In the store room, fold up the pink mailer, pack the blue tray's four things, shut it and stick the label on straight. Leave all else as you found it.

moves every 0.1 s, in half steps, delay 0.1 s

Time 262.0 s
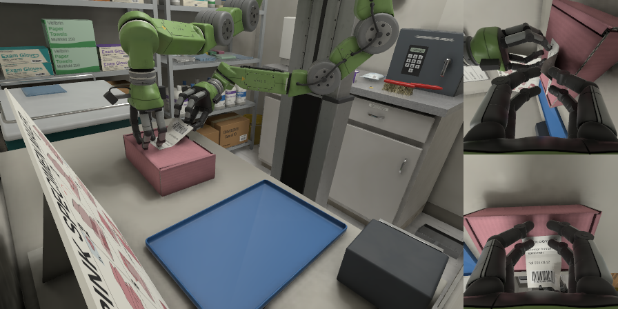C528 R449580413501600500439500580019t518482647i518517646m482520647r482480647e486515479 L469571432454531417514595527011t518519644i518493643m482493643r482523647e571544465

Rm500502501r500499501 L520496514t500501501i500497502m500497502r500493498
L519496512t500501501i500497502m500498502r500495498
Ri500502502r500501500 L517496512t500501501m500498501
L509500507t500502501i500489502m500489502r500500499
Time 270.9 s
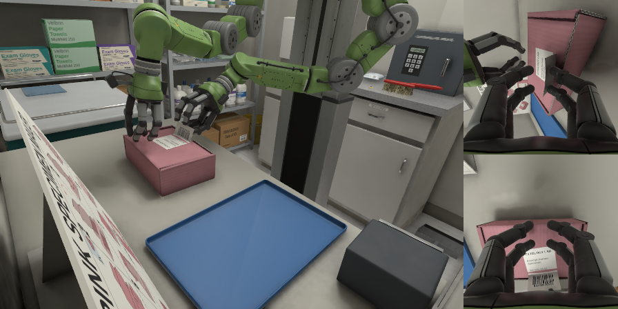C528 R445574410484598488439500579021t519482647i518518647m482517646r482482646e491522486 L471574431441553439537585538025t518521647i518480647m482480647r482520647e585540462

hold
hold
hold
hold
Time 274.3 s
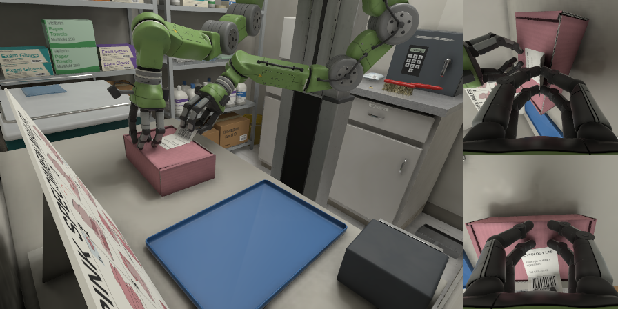C528 R447579412488599491440500580021t519482647i518518647m482518646r482483646e491522485 L473578433444559442541581542000t518505645i518494646m482494646r482505646e584540462

Rr500497503
Rr500496503
hold
Rm500499502
Rr500495502
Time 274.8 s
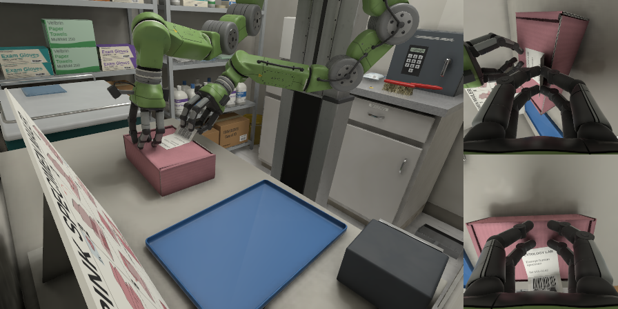C528 R447579411488599491439500580021t519482647i518518647m482518647r482483647e491522484 L473577433444559442541581542000t518505645i518494646m482494646r482505645e584540462

L496496496
Rr500495502 L493488493498500502500
Rr500495502 L491480491496500504500
Rm500500502 L491478491494500505500
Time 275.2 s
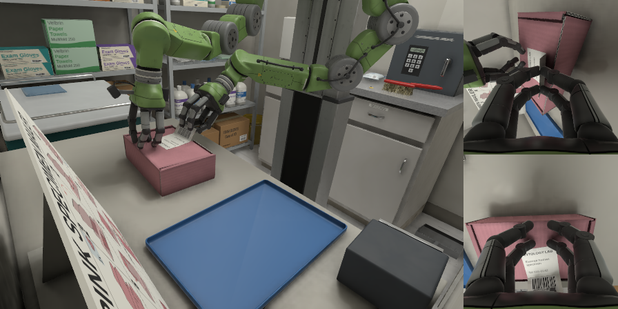C528 R447579412488599491439500580021t519482647i518518647m482518647r482483647e491522484 L472576432443558441540582542000t518505645i518494646m482494646r482504645e584540462

L491482491494500505500
L493480495493500507500
Rr500495502 L498480496491500509500
Rm500501502 L500480498491500511500
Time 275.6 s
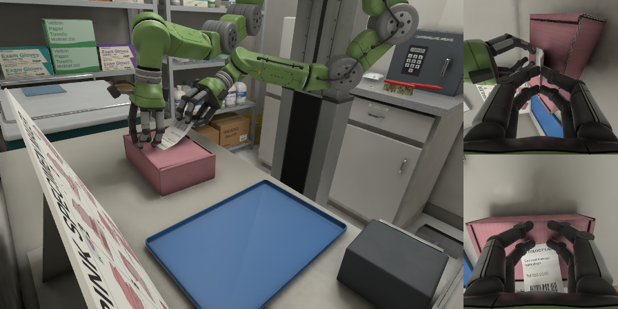C528 R447579412488599491439500580021t519482647i518518647m482517647r482482647e491522484 L471571431441553439537585538000t518505645i518494646m482494646r482504645e584540462

L500480500489500511500
Rm500501502 L502480502489500509500
Rm500502501r500494501 L506480503489506511500
L508476503489514513500
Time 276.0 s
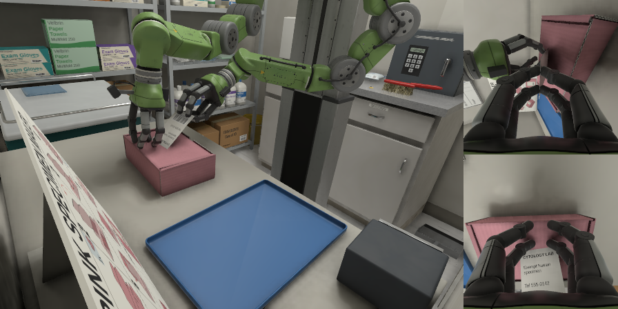C528 R447579412488599491439500580021t519482647i518518647m482517647r482482647e491522484 L471566432437543435531590531000t518505645i518494646m482494646r482504645e586540461

L511476505487518513500
L511476505489518513500
L506484503493514509500
L502494500496506504500
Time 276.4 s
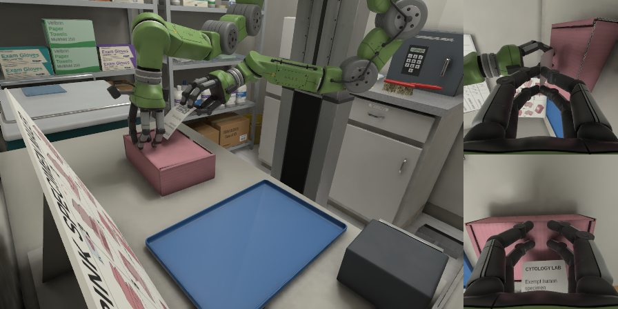C528 R447580412488599491439500580021t519482647i518518647m482518646r482482646e491522484 L473561433426533441525594521000t518505645i518494646m482494646r482504645e594540460

Rr500494503
hold
Rm500502503
Lr500479489
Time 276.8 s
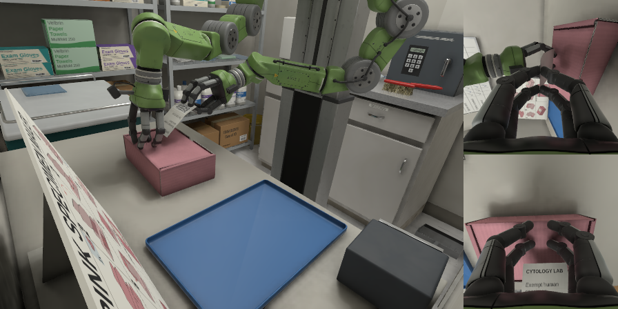C528 R447579412488599491439500580021t519482647i518518647m482518646r482482646e491522484 L473561433425531441525595519000t518505645i518494646m482494646r482504645e596540460

Rr500494503
Rm500503503 L497504494
hold
hold
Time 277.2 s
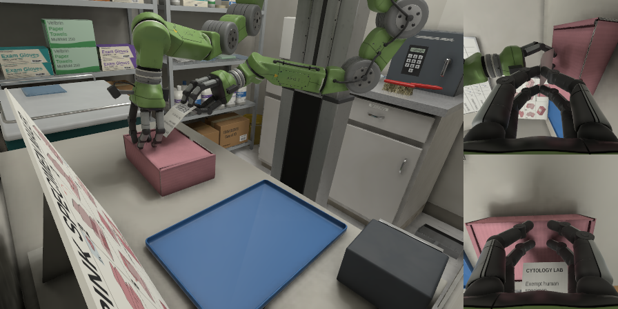C528 R447579412488599491439500580021t519482647i518518647m482518646r482482646e491522484 L473561433425531441525595519000t518505645i518494646m482494646r482504646e596540460

hold
R502508502
R500488502498500502500r500493503
R498468498496498504500 L498500498
R496452496495498507500m500501500r500499501 L498498500
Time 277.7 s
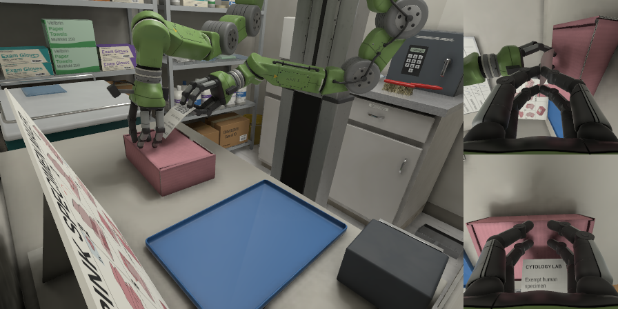C528 R447578412488599491439500580021t519482647i518518647m482520649r482477649e491522485 L473561432425532441525595520000t518505645i518494646m482494646r482504646e596540460

R496446498494500505500m500499498r500504498 L493500493
R496452498496500504500m500498498r500505498 L486504483
R494468499r500504498 L477506476
L475506474
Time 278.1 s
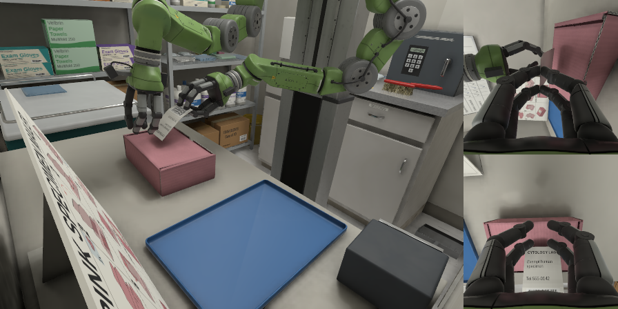C528 R446568410484598488439500579021t519482647i518518647m482518647r482480648e491520485 L470562430425531441524595519000t518505645i518494646m482494646r482504646e595541461

L477510474
L480514478
L482516486
L489520491
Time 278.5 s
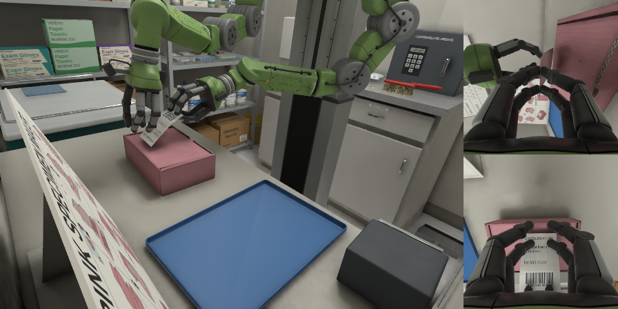C528 R445568410484598488439500579021t519482647i518518647m482518647r482481647e491520485 L465564424425531441525595520000t518505645i518494646m482494646r482504646e590541462

L494522497
R502500502 L500522500
R502512502 L505522506
R502526502 L511526509
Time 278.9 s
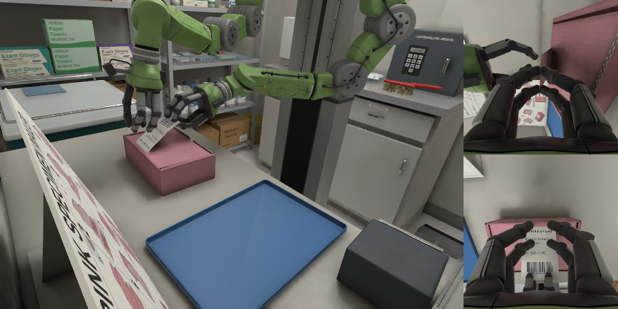C528 R445568410484598488439500579021t519482647i518518647m482518647r482481647e491520485 L464569423425531441525595519000t518505645i518494646m482494646r482504646e588543462

R502532502 L511526509
R500532502 L511526509
R500528502 L509522509
R502526504 L509518507
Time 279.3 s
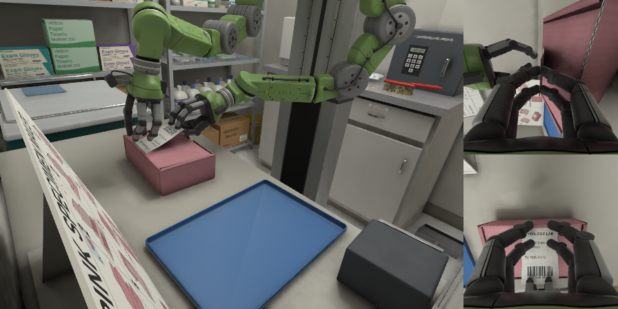C528 R445575410484598488439500579021t519482647i518518647m482518647r482481647e491522485 L466574425425531441525595519000t518505645i518494646m482494646r482504646e589544462

R502522504
R502524504 L502502504
R500520502
R502518504 L500500502
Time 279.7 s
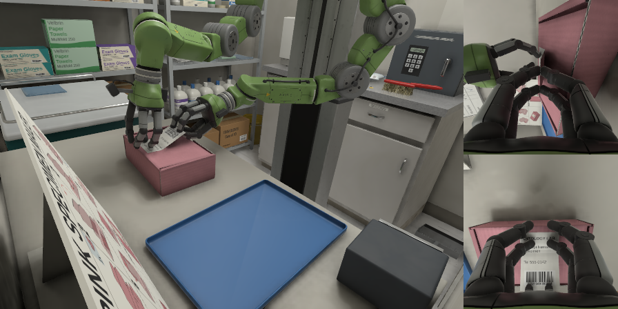C528 R445579410484598488439500579021t519482647i518518647m482518647r482482647e491524486 L467576425425531441525595519000t518505645i518494646m482494646r482504646e590544462

R507520507502500498500
R513520513503500494500
R520520518505500491500 L498502500
R522520520507500491500r500499501
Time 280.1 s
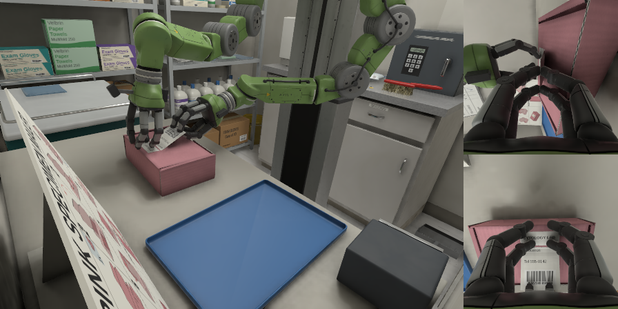C528 R446579411487598489439501579021t519482647i518518647m482517646r482483646e491523485 L467576425425531441525595519000t518505645i518494646m482494646r482504646e590544462

R520520518507500493500
R516518515505500493500m500504502
R511524511507500491500m500505502r500497502
R511530511509500489500r500496502 L498502498
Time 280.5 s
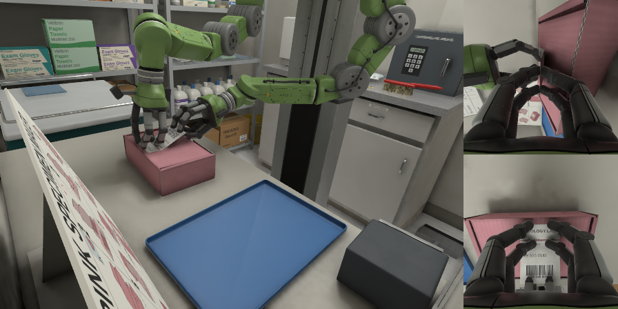C528 R449580413490599492439501579021t519482647i518518647m482515645r482484646e491523486 L467576425425531441525595519000t518505645i518494646m482494646r482504646e590545462

R511534511511500489500m500506503
R511538513511500489500r500495503
R509538513507500491500m500506503r500494503
R509538513505500493500m500506503r500493503
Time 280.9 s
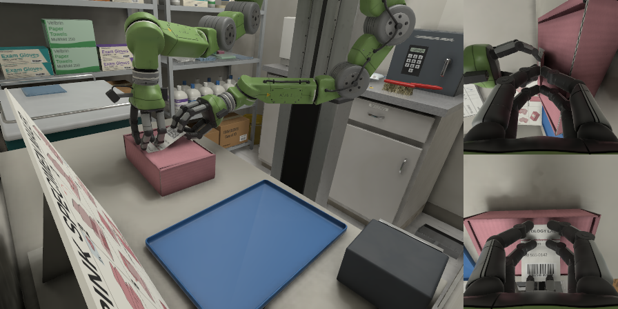C528 R449580412496600496439500579020t519482646i518518646m482516646r482485646e489519482 L467576425425531441524595519000t518505645i518494646m482494646r482504646e590545462

Rm500507503r500492503
hold
Rm500508503r500491503 L496500498t500489494i500516492m500516492r500484492
Rr500490503 L496498498t500496499i500506498m500506498r500494498
Rm500508503 L496496498t500501500i500499500m500499500r500501500
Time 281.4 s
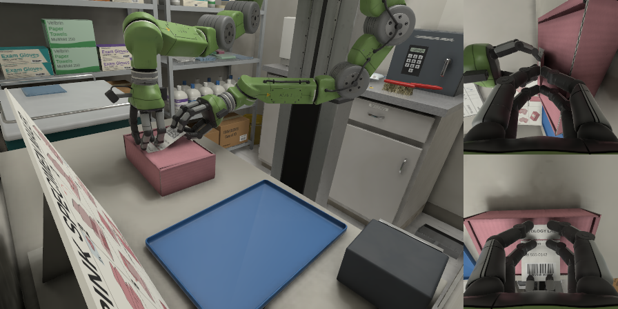C528 R449580412497600496439501579020t519482647i518518646m482516646r482485646e488518482 L467576425425531441524595519000t518505645i518494646m482494646r482504646e589545462

Rt499501500i500500501m500509503r500489503 L496494496t500501500i500499500m500499500
L494492497t500502500i500498500m500498500r500502500
Rr500488503 L496492496t500502500i500498500m500498500r500502500
Rm500510503r500488504 L498492498t500506500i500494500m500495500r500508500
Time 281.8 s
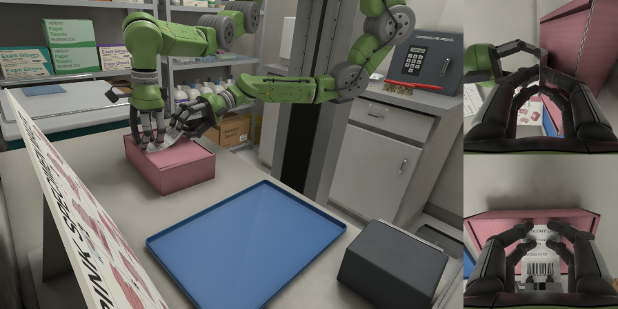C528 R449580412497600496439501579020t518482646i518518646m482516646r482485646e488518482 L466575425425531441525595519000t518507646i518492647m482491646r482506646e589544462

R511538513r500487504 L498492500t500514500i500489500m500489500r500515500
Ri500501502m500511504 L498492500t500522500i500484500m500484500r500523500
L498494500500494500500t500527499i500481500m500481500r500527499
Rt500501501m500511504r500486505 L498496500500488500500t500525498i500485500m500485500r500525498
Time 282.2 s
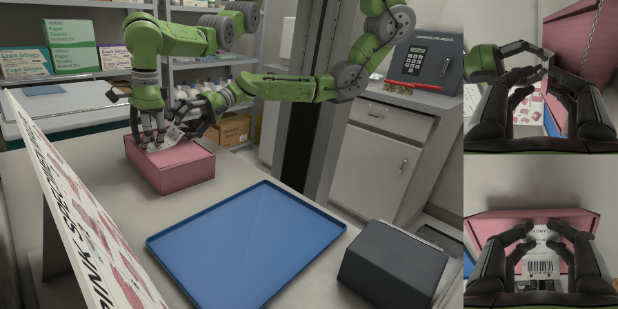C528 R449580412497600497439501579020t518482646i518517646m482516646r482484646e488518482 L466573425425531441524595519029t518525646i518480647m482479646r482524646e589544462

Rm500512504 L500498504500482500500t500518498r500519497
L507504507500478498500t501511500r500515498
Rt501500500r500485504 L509508511502474498500t500497502i500509499m500508499r500496500
Rm500512504r500484504 L513510513502474500500t500485501i500519496m500519496r500481498
